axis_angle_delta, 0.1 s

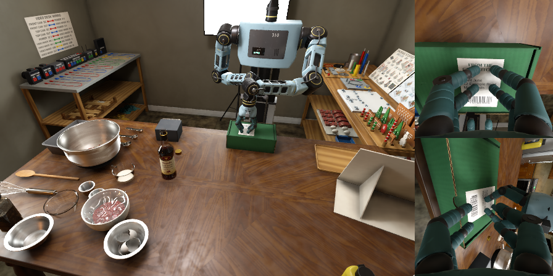R 367 -35 1016, 82 8 -57, 57 6 82, 36, tips 18 -26 131, 19 26 131, -19 26 131, -19 -26 131. L 456 -35 982, 2 -1 -100, 9 -100 1, 15, tips 19 17 130, 19 -14 129, -19 -16 130, -19 17 130. Base. Camera 1423 59 1581, -79 -24 -56, -29 96 -1

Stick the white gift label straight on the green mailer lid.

right position: 0.2 0.1 0.0; rotation: -0.34 0.94 -0.04 0.1; gripper: 3.6; thumb: 0.0 0.0 0.0; index: 0.0 0.0 0.0; middle: 0.0 0.0 0.0; ring: 0.0 0.0 0.0
left position: 0.0 0.3 -0.8; rotation: 0.61 0.78 0.15 1.1; gripper: 2.1; thumb: 0.0 0.1 0.1; index: 0.0 -0.4 0.1; middle: 0.0 -0.3 0.1; ring: 0.0 0.3 0.1
base: 0.0 0.0 0.0
